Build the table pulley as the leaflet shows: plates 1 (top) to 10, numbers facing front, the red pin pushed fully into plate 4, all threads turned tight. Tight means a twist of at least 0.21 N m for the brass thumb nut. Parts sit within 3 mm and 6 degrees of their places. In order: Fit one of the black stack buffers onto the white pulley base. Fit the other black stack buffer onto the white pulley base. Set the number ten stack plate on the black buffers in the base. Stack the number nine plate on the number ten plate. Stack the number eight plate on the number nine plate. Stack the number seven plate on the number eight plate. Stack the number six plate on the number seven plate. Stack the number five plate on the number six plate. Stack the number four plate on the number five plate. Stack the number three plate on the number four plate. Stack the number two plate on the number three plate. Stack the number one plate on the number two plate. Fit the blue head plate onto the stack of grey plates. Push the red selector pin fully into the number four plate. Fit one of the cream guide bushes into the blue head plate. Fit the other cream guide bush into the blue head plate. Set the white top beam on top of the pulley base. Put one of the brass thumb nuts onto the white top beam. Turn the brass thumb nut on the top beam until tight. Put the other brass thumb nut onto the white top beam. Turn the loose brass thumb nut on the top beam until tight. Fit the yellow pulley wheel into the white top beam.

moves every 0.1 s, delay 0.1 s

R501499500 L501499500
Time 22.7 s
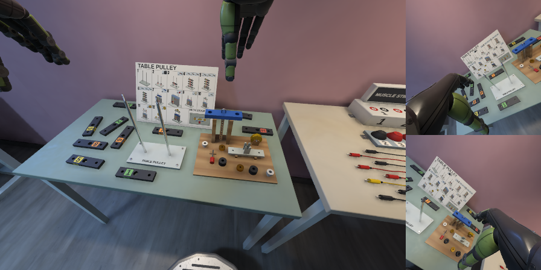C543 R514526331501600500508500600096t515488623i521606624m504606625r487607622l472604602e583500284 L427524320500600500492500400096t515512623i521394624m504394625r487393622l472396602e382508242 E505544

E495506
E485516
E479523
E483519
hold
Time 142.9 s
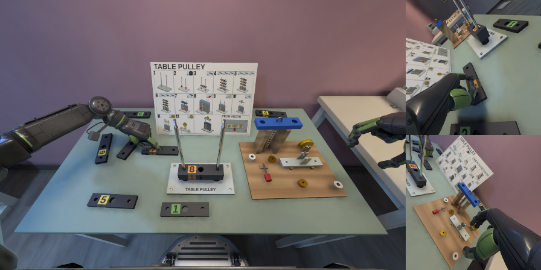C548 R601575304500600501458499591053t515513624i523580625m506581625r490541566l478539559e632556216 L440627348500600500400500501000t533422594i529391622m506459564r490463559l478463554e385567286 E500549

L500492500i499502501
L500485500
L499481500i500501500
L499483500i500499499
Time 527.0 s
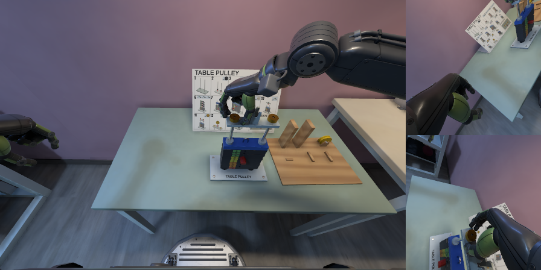C548 R524573333501600499415501553038t515520625i524573626m506573625r490540566l479539559e613535290 L402576305500600500458500409024t515480625i515426625m506457574r490460566l479461560e374532211 E500549

R501500500500478500500
R501500500501489500500t500499500
hold
hold
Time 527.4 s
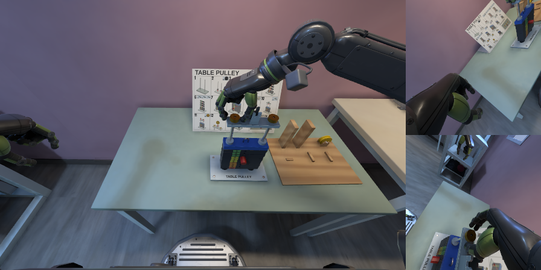C548 R524573333501600500404501528037t515521624i524573626m506573625r490540566l479539559e612538292 L402576305500600500458500409024t515480625i515426625m506457574r490460566l479461560e374532211 E500549

hold
Rt500498500
Rt500511500i500487500m500489500
Rt500512500
Rt500508500i500494499m500492500
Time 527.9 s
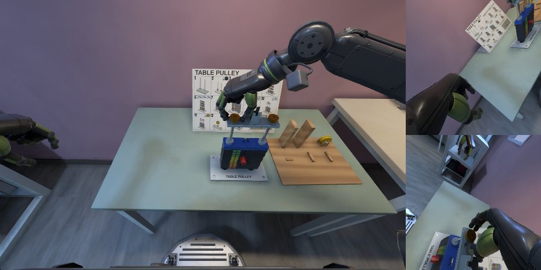C548 R524573333501600500404501528024t515526625i524565626m507565625r490540566l479539559e612538292 L402576305500600500458500409024t515480625i515426625m506457574r490460566l479461560e374532211 E500549

Rt501506498i499499498m500501499r500500499
Rt502516494i498494497m499498497r500500497l500500498
Rt502523492i498490497m499494496
R500499500500506501500t503526490i498488496m499491496r500500497l501500497
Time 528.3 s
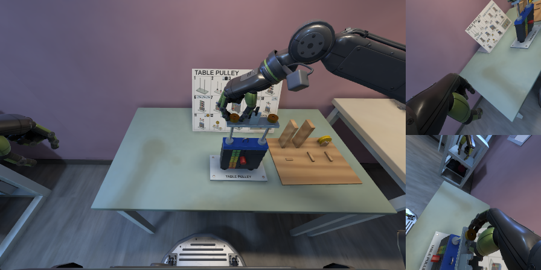C548 R524573333501600500404501528021t515529624i523565625m506564623r490540564l479539558e612538292 L402576305500600500458500409024t515480625i515426625m506457574r490460566l479461560e374532211 E500549

R500499500500515501500i499487496r500500497
R500499500500521500500t505527490i498485496m500490497r500500497l501500498
R499499501500523500500m500489496r500500497l500500498
R499499501500519500500r500500497l500500498
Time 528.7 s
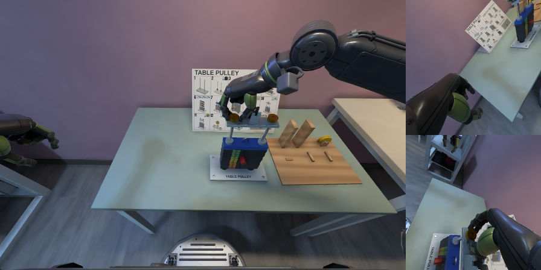C548 R524573333501600499415501552019t511529624i524564625m506563624r490540561l479540555e613536290 L402576305500600500458500409024t515480625i515426625m506457574r490460566l479461560e374532211 E500549

Rt509528490l500500498
R500499501r500501497l500501498
hold
hold
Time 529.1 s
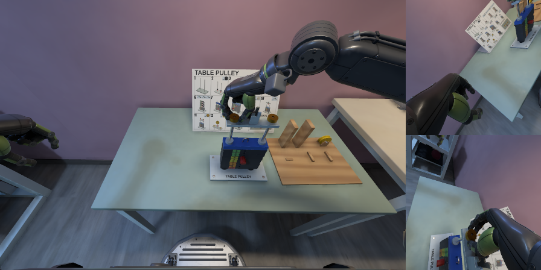C548 R524573333501600499419501559019t510529624i524563625m506563624r491540558l479540553e613535289 L402576305500600500458500409024t515480625i515426625m506457574r490460566l479461560e374532211 E500549

R500499501500511500500t511528489r499501499l500501499
R500499501500520500500
R500499500501524500500
R500499501501522500500t512529489r500502499l500501499e494487501
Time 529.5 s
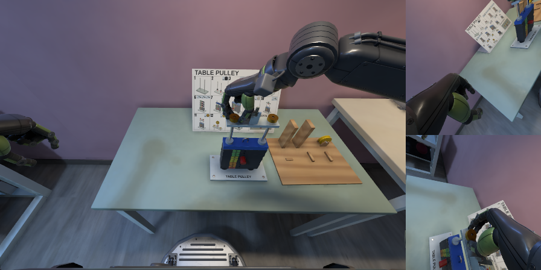C548 R524573333501600500435501576019t511529624i524563625m506563624r490541557l478541552e612533289 L402576305500600500458500409024t515480625i515426625m506457574r490460566l479461560e374532211 E500549

R500499501500514500500
R500499501500506500500
hold
hold
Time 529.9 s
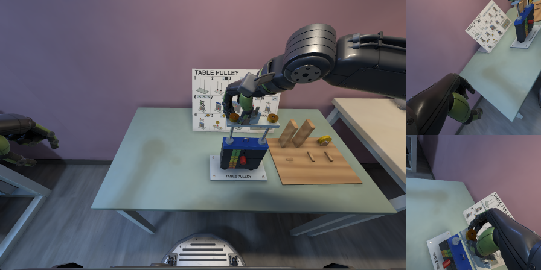C548 R524573333501600500444501583020t512529624i524563625m506563624r490543556l478542551e611530289 L402576305500600500458500409024t515480625i515426625m506457574r490460566l479461560e374532211 E500549

R499499501500510500500t512529489m500490496
R499499501500520500500
R500499502500524500500
R501499502500523500500
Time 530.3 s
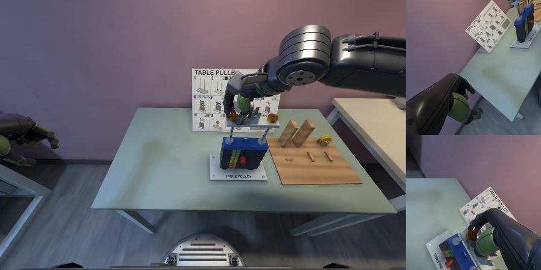C548 R524573333501600499464501593019t515529624i524562625m506563624r490543556l478542551e608527291 L402576305500600500458500409024t515480625i515426625m506457574r490460566l479461560e374532211 E500549

R501499502501514500500
R501499502501506500500
Rt509528490i498489496
hold
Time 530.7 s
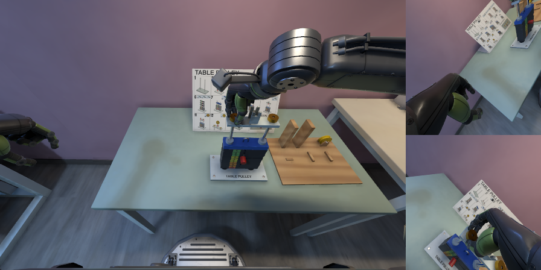C548 R524573333500600500476500597019t515529624i524562625m506563624r490543556l478542551e606526293 L402576305500600500458500409024t515480625i515426625m506457574r490460566l479461560e374532211 E500549

R501499502500502500500
R501499502500508500500
R501499502500515500500e488489505
R501499502500518500500
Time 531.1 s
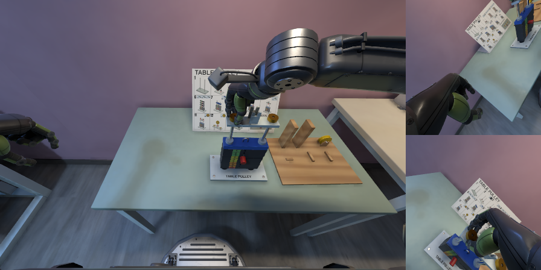C548 R524573333501600500486501599019t514529624i525562625m506564624r490543556l478542551e604524294 L402576305500600500458500409024t515480625i515426625m506457574r490460566l479461560e374532211 E500549

R501499502500518500500t510527490i497490496
R502499502500512500500
R502499502
Rt513527490
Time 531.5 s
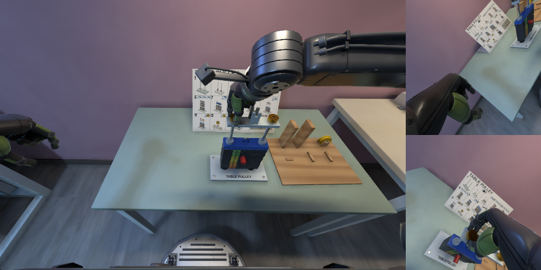C548 R524573333501600499502501600019t512529624i525561625m506564624r490543556l478542551e601522295 L402577305501600500458500409024t515480625i515426625m506457574r490460566l479461560e375532211 E500549

hold
R502499502501502500500
R502499502500506500500t514528489i497490496m499488495
R502499502500510500500
R502499502500512500500
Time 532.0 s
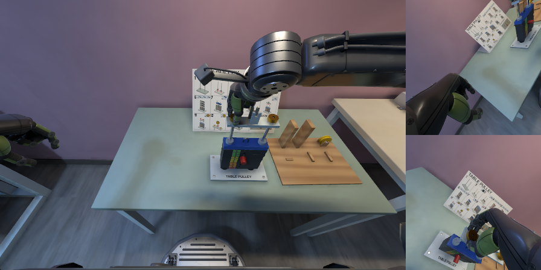C548 R524573333501600500504500600019t513529624i525561625m506564624r490543556l478542551e600521296 L402576305500600500458500409024t515480625i515426625m506457574r490460566l479461560e374532211 E500549

R502499502500511500500
R502499502500508500500t513529488i497489496m500488494
hold
hold
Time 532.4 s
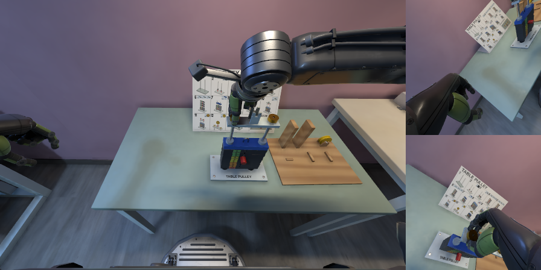C548 R524573333501600499517501598019t513529624i524561624m505564624r490543556l478542551e596520298 L402576305500600500458500409024t515480625i515426625m506457574r490460566l479461560e375532211 E500549

R503499502501506500500
R503499502501510500500
R503499502500512500500
R503499502500512500500t514529488
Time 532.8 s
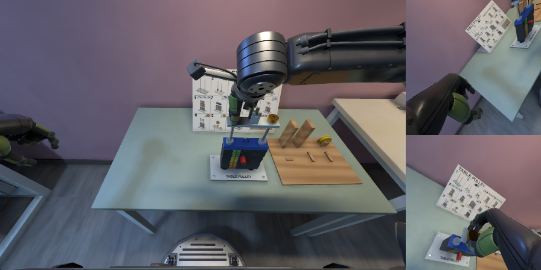C548 R524573333501600500525500597019t513529624i525561624m505564624r490543556l478542551e594519299 L402576305500600500458500409024t515480625i515426625m506457574r490460566l479461560e375532211 E500549

hold
R503499502500504500500
hold
Rt516530488i497487496
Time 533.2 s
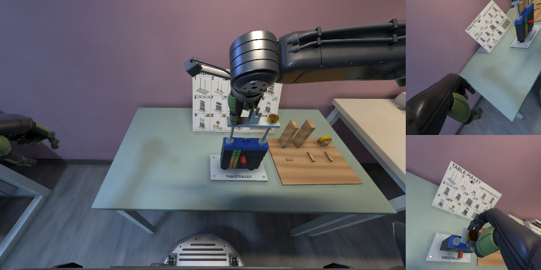C548 R524573333500600499533500595019t513529624i524563625m505563623r490543556l478542551e593519299 L402576305500600500458500409024t515480625i515426625m506457574r490460566l479461560e374532211 E500549

Rt511523493i498490497m500492497
R500499502t503508498i499496499m500498499
Rt499499500i500501500m500502500
Rt499497500i500503500m500504500
